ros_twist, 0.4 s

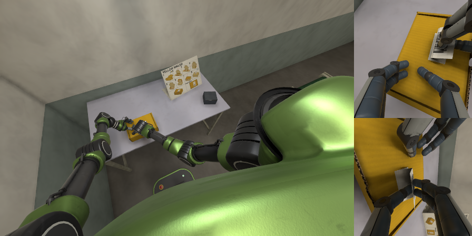R 603 48 110, 79 2 -62, 62 2 79, 0, tips 0 -6 145, 12 7 146, -12 7 146. L 649 125 98, 32 -53 -79, -94 -27 -20, 18, tips 0 18 145, 12 -17 146, -12 -17 146. Base. Camera 91 -27 972, 45 -21 -87, -42 -91 0

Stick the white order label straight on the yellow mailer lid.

right_twist: {linear: {x: -0.030, y: -0.002, z: 0.055}, angular: {x: 0.00, y: 0.19, z: 0.00}}
right_gripper: {position: 0.000}
right_thumb: {thumb_x: 0.000, thumb_y: 0.000, thumb_z: 0.000}
right_index: {index_x: 0.000, index_y: 0.000, index_z: 0.000}
right_middle: {middle_x: 0.000, middle_y: 0.000, middle_z: 0.000}
left_twist: {linear: {x: 0.001, y: 0.000, z: -0.001}, angular: {x: 0.00, y: 0.00, z: 0.00}}
left_gripper: {position: 0.002}
left_thumb: {thumb_x: 0.000, thumb_y: -0.026, thumb_z: -0.010}
left_index: {index_x: 0.000, index_y: 0.021, index_z: -0.008}
left_middle: {middle_x: 0.000, middle_y: 0.017, middle_z: -0.007}
cmd_vel: {linear: {x: 0.000, y: 0.000}, angular: {z: 0.000}}
